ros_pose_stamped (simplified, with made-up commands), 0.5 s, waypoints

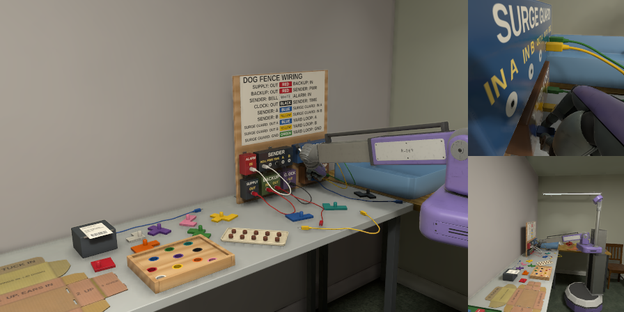R 806 -396 62, 56 -21 -80, -39 -92 -3, 0, tips 10 45 119, 15 65 123, 7 33 70, -8 29 64, -17 30 57. Base. Camera -172 1315 626, 63 -75 -22, -77 -64 -3
pose: {position: {x: 0.8058, y: -0.3957, z: 0.0618}, orientation: {x: 0.929, y: -0.196, z: 0.311, w: 0.048}}
gripper: {position: 0.0000}
thumb: {thumb_x: 0.0102, thumb_y: 0.0446, thumb_z: 0.1189}
index: {index_x: 0.0153, index_y: 0.0650, index_z: 0.1226}
middle: {middle_x: 0.0070, middle_y: 0.0328, middle_z: 0.0701}
ring: {ring_x: -0.0076, ring_y: 0.0290, ring_z: 0.0642}
little: {little_x: -0.0171, little_y: 0.0305, little_z: 0.0570}
base: {forward: 0.0000, left: 0.0000, turn_left: 0.000}

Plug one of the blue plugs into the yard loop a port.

pose: {position: {x: 0.8048, y: -0.3954, z: 0.0605}, orientation: {x: 0.929, y: -0.191, z: 0.313, w: 0.046}}
gripper: {position: 0.0003}
thumb: {thumb_x: 0.0099, thumb_y: 0.0437, thumb_z: 0.1188}
index: {index_x: 0.0157, index_y: 0.0653, index_z: 0.1227}
middle: {middle_x: 0.0070, middle_y: 0.0327, middle_z: 0.0698}
ring: {ring_x: -0.0076, ring_y: 0.0290, ring_z: 0.0652}
little: {little_x: -0.0162, little_y: 0.0307, little_z: 0.0577}
base: {forward: 0.0006, left: 0.0000, turn_left: 0.001}
